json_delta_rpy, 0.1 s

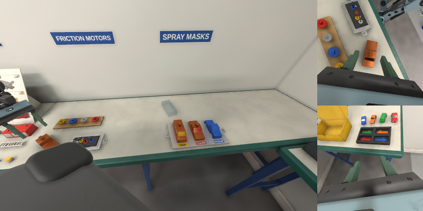R 150 -633 106, 62 -42 -67, -57 -82 -1, 58. L 182 658 94, 1 -53 -85, -100 -1 0, 63. Base. Head 30 40. Camera 203 42 474, 67 38 -64, 49 -87 0

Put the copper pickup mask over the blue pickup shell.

{"left": {"position": {"x": -1.1, "y": -4.4, "z": -5.5}}}
